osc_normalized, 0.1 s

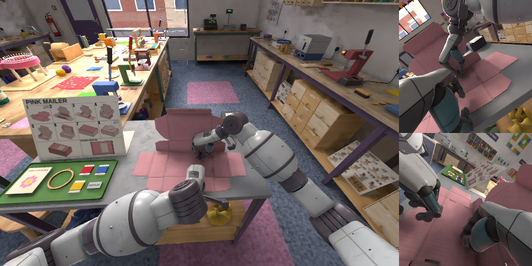R 666 -8 29, 0 8 -100, 23 97 8, 0, tips 20 55 151, 30 64 155, 7 61 153. L 514 8 21, 16 0 -99, -99 0 -16, 14, tips 24 -34 133, 26 -83 135, 9 -54 93. Base. Head 0 42. Camera 198 0 604, 74 0 -67, 0 -100 0

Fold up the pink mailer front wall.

[-0.006, -0.005, -0.005, 0.000, 0.000, 0.000, 0.99, 0.000, 0.000, 0.000, 0.000, 0.000, 0.000, 0.000, 0.000, 0.000, 0.000, 0.000, 0.000, 0.000, 0.000, 0.000, 0.74, 0.000, 0.000, 0.000, 0.000, 0.000, 0.000, 0.000, 0.000, 0.000, 0.000, 0.000, 0.000, 0.000, 0.000]
